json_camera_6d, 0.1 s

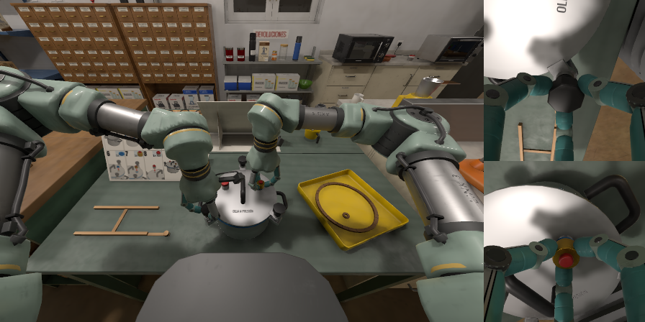R 60 72 524, 0 74 67, 36 63 -69, 18, tips 0 -16 145, 16 9 145, -14 8 145. L -96 132 448, 0 73 68, 60 54 -59, 28, tips 0 23 145, 18 -11 145, -19 -11 145. Base. Head 0 42. Camera 565, 0 -74 -68
{"right": {"position": [0.060, 0.072, 0.524], "rotation": [0.933, -0.240, 0.268, 0.360, 0.626, -0.692], "gripper": 0.018, "thumb": [0.000, -0.016, 0.145], "index": [0.016, 0.009, 0.145], "middle": [-0.014, 0.008, 0.145]}, "left": {"position": [-0.096, 0.132, 0.448], "rotation": [0.800, -0.410, 0.438, 0.600, 0.544, -0.587], "gripper": 0.028, "thumb": [0.000, 0.023, 0.145], "index": [0.018, -0.011, 0.145], "middle": [-0.019, -0.011, 0.145]}, "base": [0.000, 0.000, 0.000], "head": [0.000, 0.738]}

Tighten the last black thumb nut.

{"right": {"position": [0.060, 0.069, 0.522], "rotation": [0.933, -0.241, 0.266, 0.359, 0.627, -0.691], "gripper": 0.017, "thumb": [0.000, 0.008, 0.130], "index": [-0.016, -0.009, 0.120], "middle": [0.019, -0.010, 0.118]}, "left": {"position": [-0.098, 0.132, 0.447], "rotation": [0.907, -0.281, 0.313, 0.421, 0.616, -0.666], "gripper": 0.013, "thumb": [0.000, -0.003, 0.131], "index": [-0.012, 0.009, 0.122], "middle": [0.014, 0.008, 0.121]}, "base": [0.000, 0.000, 0.000], "head": [-0.001, 0.739]}
